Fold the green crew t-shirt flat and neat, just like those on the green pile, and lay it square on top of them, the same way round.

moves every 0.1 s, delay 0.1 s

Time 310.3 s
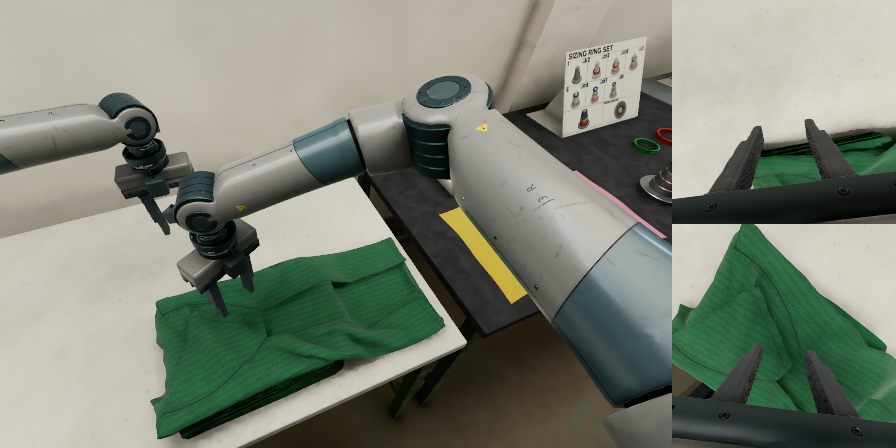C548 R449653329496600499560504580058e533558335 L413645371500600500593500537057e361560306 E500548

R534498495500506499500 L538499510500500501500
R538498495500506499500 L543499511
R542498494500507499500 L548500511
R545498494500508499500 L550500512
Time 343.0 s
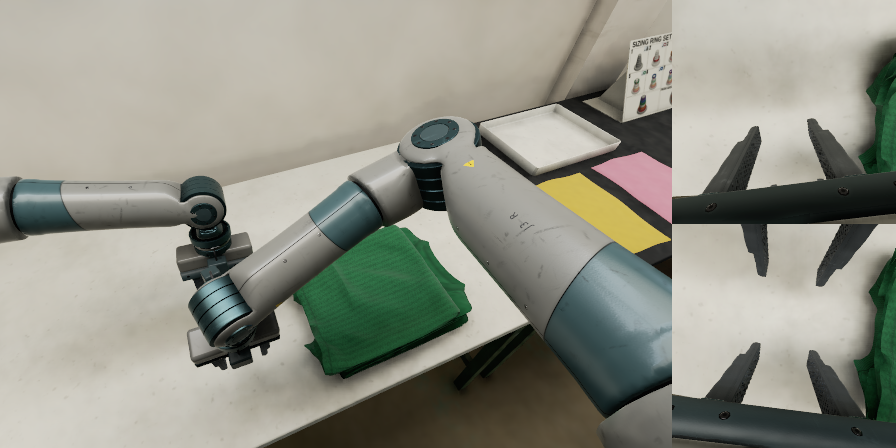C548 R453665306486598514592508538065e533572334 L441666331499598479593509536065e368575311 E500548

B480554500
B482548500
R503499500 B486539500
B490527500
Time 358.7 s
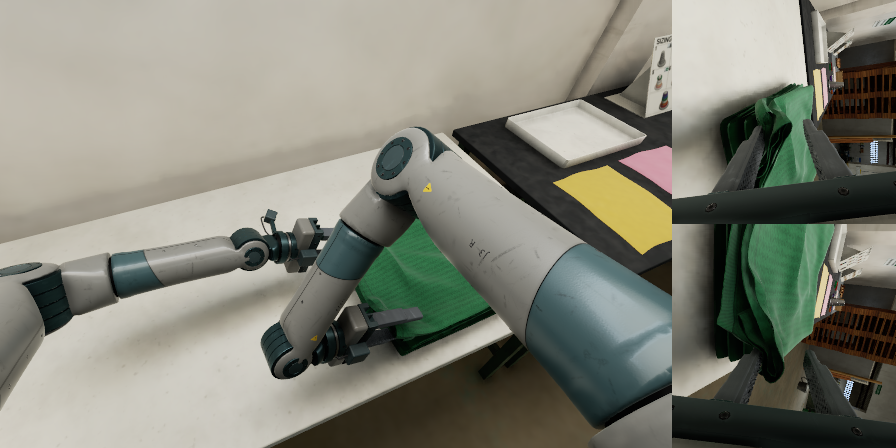C548 R535662321586537535535407514037e524576331 L511662372586538535535407515038e384612305 E500548

R497508498500500500490 L498509497500500500476e501509494
R498506498500500500493 L499505497e501507496
R499503498500500500494 Le502504498
hold
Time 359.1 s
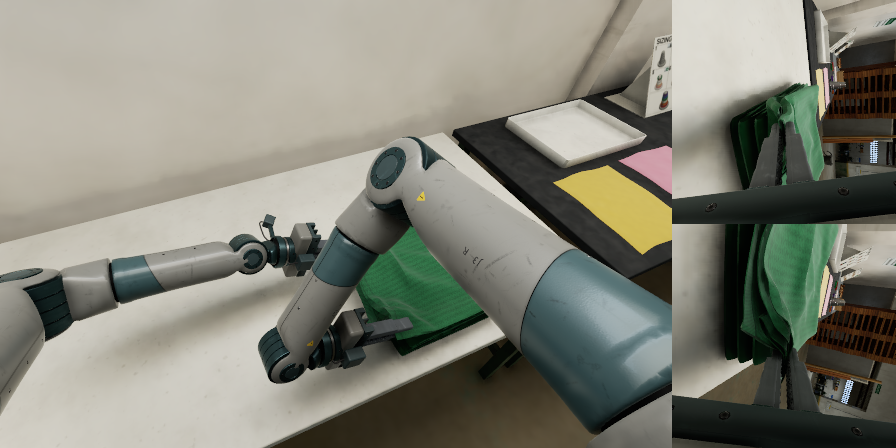C548 R534665321586537535534407514008e523578330 L510665371586538535535407515006e384614304 E500548

L502499498
hold
hold
hold
R501498499499497501500 L502497497500498502500
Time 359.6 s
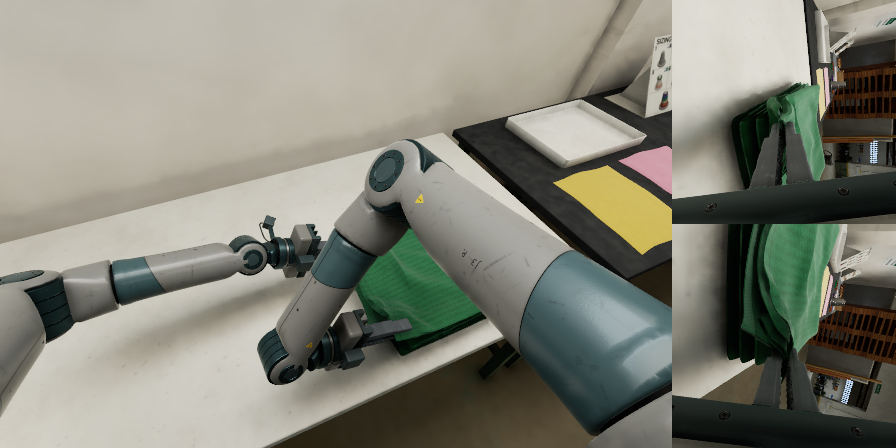C548 R534665321586537535534407514007e523578330 L510665371586538535535407515006e384614304 E500548

R501496499499495502500 L503495497500496502500e500504497
R502493499498494503500 L503492498500495503500e501505497
R503490499498496504500 L503488500499496504500e501501500
R503486500498498506500 L504484501498498505500
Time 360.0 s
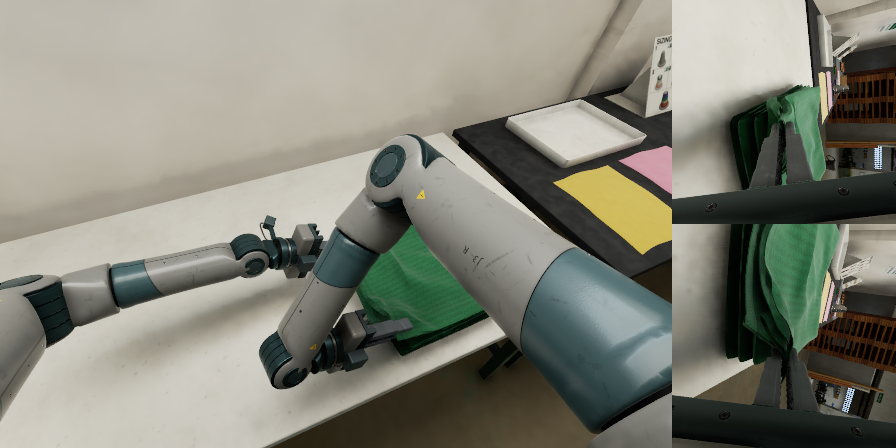C548 R534663321583540539536408517007e524575331 L511663371583540538537408517006e384616302 E500548

R504482501497500507500 L505481501497499507500
R505479501496501508500 L506478501497500508500
R505475500496501509500 L506475501496501510500
R506473500495501510500 L507472501496501511500
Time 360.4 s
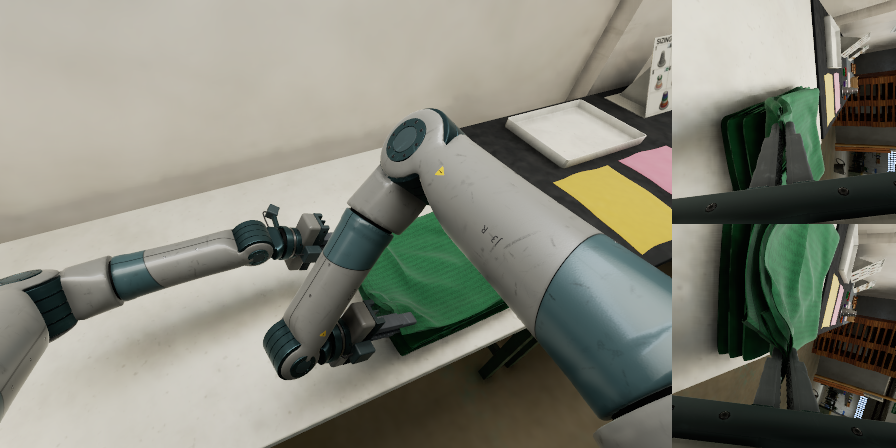C548 R535657321579549537544413520007e530566334 L512657372580548537544412520006e385613305 E500548

R506471500495501511500 L507471501495501511500
R506471501495501511500 L508471501495501512500
R507471501495502511500 L509471501495501512500
R507471501495502511500 L509471501495501512500
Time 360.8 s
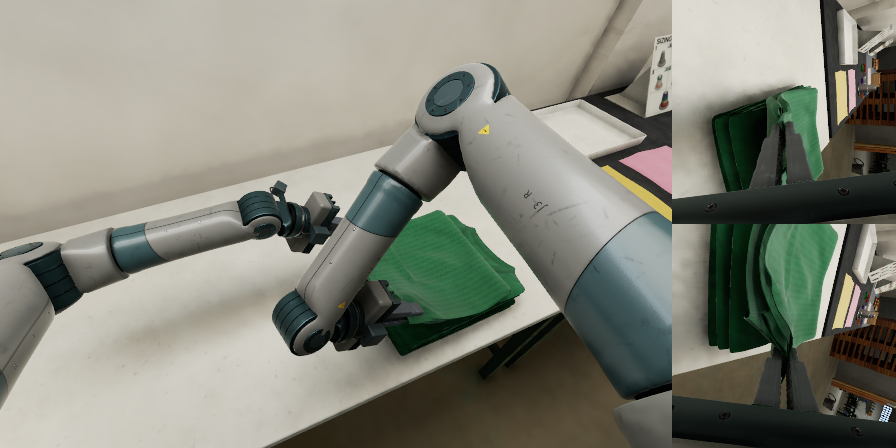C548 R536648322573560533555420525007e541554337 L514648372573560533555420524006e388605313 E500548

R508471501495501512500 L509471502495501512500
R509471501495501512500 L510470502495501512500
R510471502495501512500 L511471502494501512500
R510472502495501511500 L512471502494501512500
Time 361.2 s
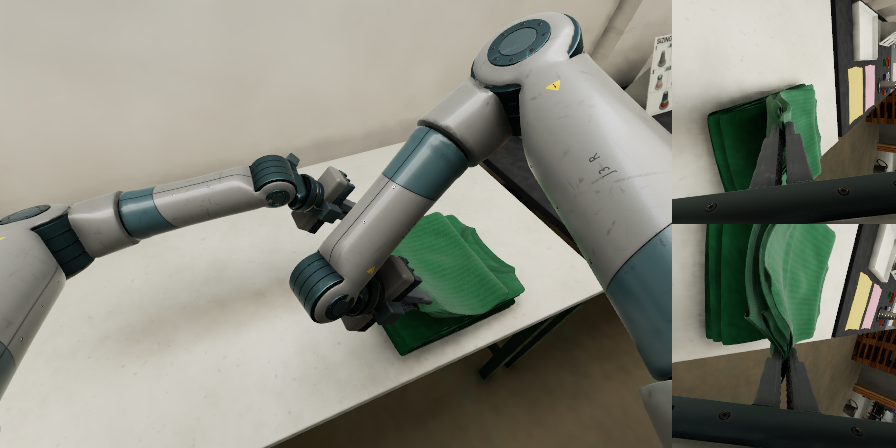C548 R539639322564571528565430528007e555542337 L517639373565570529565429528006e395594322 E500548

R510472502495501511500 L512472503495501513500
R510472502495501512500 L511471503495501513500
R509471501495501512500 L510471503495501513500
R509471501495501512500 L509470502495501512500
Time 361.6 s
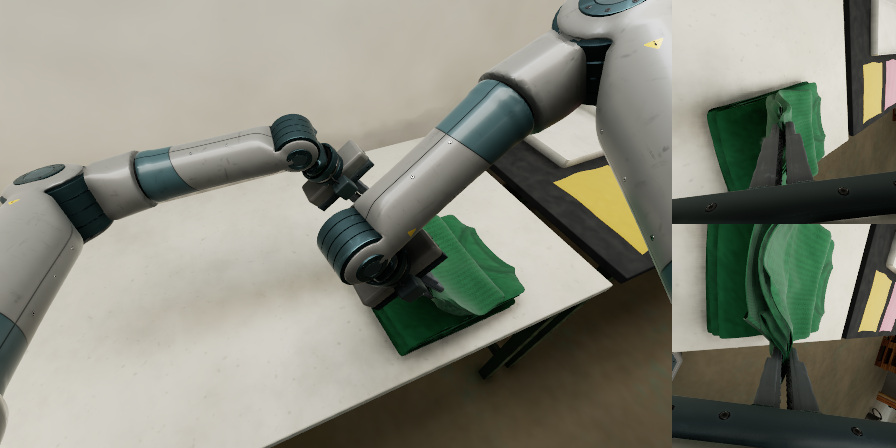C548 R542630323555580524574441531007e572532334 L520630375555580523574440531006e404582330 E500548

R507471501495501511500 L508470501495501512500
R506471501495501511500 L507470501495500512500
R504470500495501511500 L505470500495500512500
R503470500495500511500 L503470500496500512500
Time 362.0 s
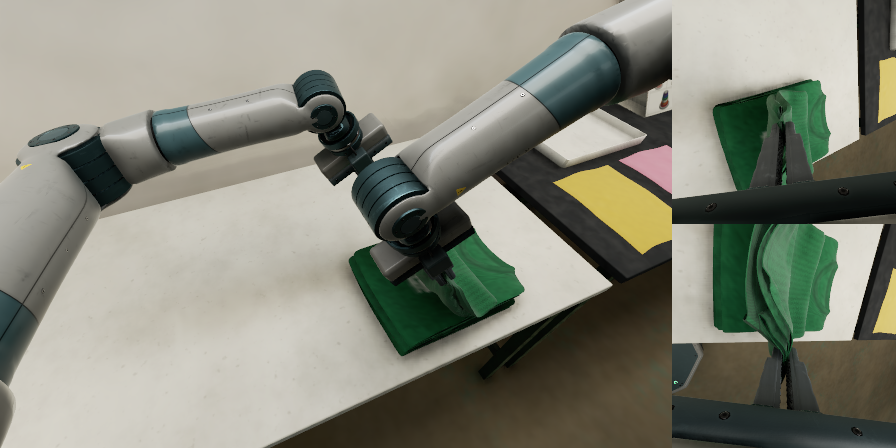C548 R544621324544588518581452534007e588524328 L523621375544588518581452534006e413571335 E500548

R503469499495500512500e545481475 L502469500496500512500
R503469499495500512500 L502468499496500512500
R502469499495500512500 L502468499495500511500
R501469499495500511500 L501468499495500511500
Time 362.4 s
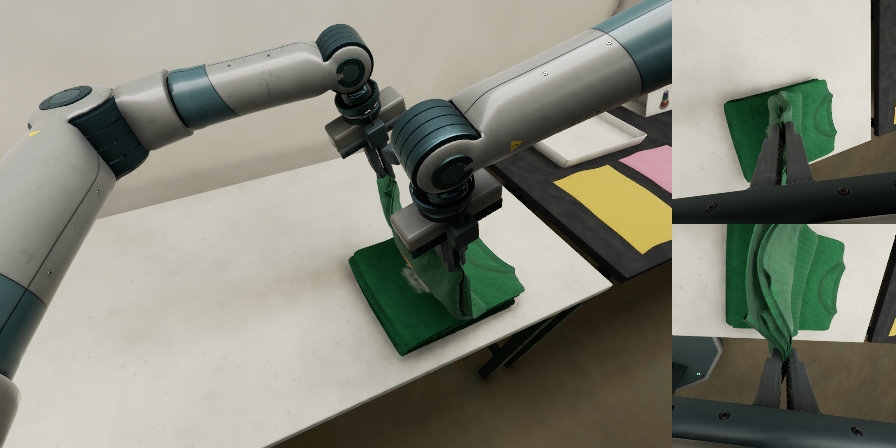C548 R545611324532594513587466536007e602518320 L523611376532594514587465535006e423560337 E500548

R501469500496500511500 L501469499495500511500
R500470500496500510500 L500469499496500511500
R500471499496500510500 L500471499496500511500
R498472498496500509500 L498472498496500510500
